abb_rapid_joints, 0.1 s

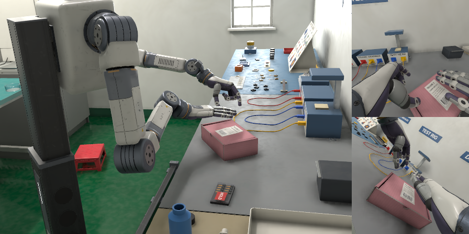R joints -6 17 -39 118 -42 -68 62, 457 -122 84, 40 -8 -91, 89 -22 40, 30, tips 55 103 74, 27 144 97, 4 153 102, -18 145 98, -40 122 86. L joints 55 24 -76 77 82 -27 15, 590 -65 135, -18 -56 -81, -84 51 -17, 45, tips 15 -6 124, 15 -89 126, 6 -44 74, -10 -40 66, -22 -39 60. Torso joints 801. Base. Camera -353 -1232 657, 48 81 -35, 85 -53 -6
T_ROB_R: MoveAbsJ [-6.3,16.7,-38.8,117.7,-42.2,-67.8,61.7], vmax, fine, tool0;
T_ROB_R: g_MoveTo 29.8;
T_ROB_R: Set_thumb [55.1,103.5,74.4];
T_ROB_R: Set_index [26.6,143.6,96.8];
T_ROB_R: Set_middle [4.3,153.1,102.1];
T_ROB_R: Set_ring [-18.1,145.1,97.6];
T_ROB_R: Set_little [-39.8,122.3,86.3];
T_ROB_L: MoveAbsJ [55.3,23.7,-76.3,77.0,82.4,-27.4,14.8], vmax, fine, tool0;
T_ROB_L: g_MoveTo 45.2;
T_ROB_L: Set_thumb [14.9,-5.9,124.3];
T_ROB_L: Set_index [14.6,-88.6,125.6];
T_ROB_L: Set_middle [6.1,-43.6,74.1];
T_ROB_L: Set_ring [-10.1,-40.3,65.8];
T_ROB_L: Set_little [-21.6,-39.0,59.6];
Set_torso [800.9];
Set_base [0.0,0.0,0.0];

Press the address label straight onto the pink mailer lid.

T_ROB_R: MoveAbsJ [-3.8,16.0,-38.2,111.1,-36.5,-66.0,62.8], vmax, fine, tool0;
T_ROB_R: Set_thumb [55.1,103.4,74.4];
T_ROB_R: Set_index [26.6,143.2,97.2];
T_ROB_R: Set_middle [4.2,153.7,101.5];
T_ROB_R: Set_ring [-18.1,145.1,97.7];
T_ROB_R: Set_little [-39.8,124.3,84.3];
T_ROB_L: MoveAbsJ [54.7,29.9,-75.5,83.2,83.1,-28.2,14.9], vmax, fine, tool0;
T_ROB_L: g_MoveTo 47.2;
T_ROB_L: Set_thumb [15.0,-4.3,124.2];
T_ROB_L: Set_index [14.7,-89.6,125.5];
T_ROB_L: Set_middle [6.1,-43.6,74.2];
T_ROB_L: Set_ring [-10.1,-40.3,66.1];
T_ROB_L: Set_little [-21.2,-39.0,59.9];
Set_base [0.0,-0.1,0.0];
